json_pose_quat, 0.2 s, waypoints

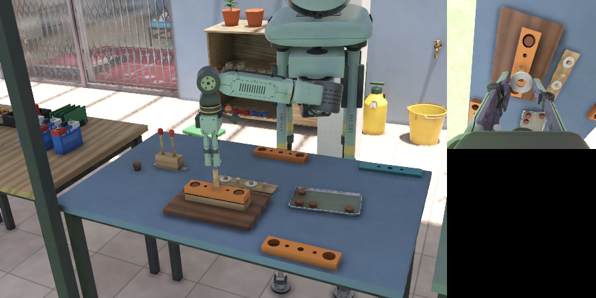R 673 -289 183, 0 0 -100, -100 -3 0, 40. Base. Camera 1984 62 826, -88 -22 -42, -21 98 -6
{"arm": {"position": [0.673, -0.289, 0.183], "rotation": [0.000, 0.718, -0.696, -0.001], "gripper": 0.040}, "base": [0.000, 0.000, 0.000]}

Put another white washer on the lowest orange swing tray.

{"arm": {"position": [0.674, -0.288, 0.174], "gripper": 0.036}}
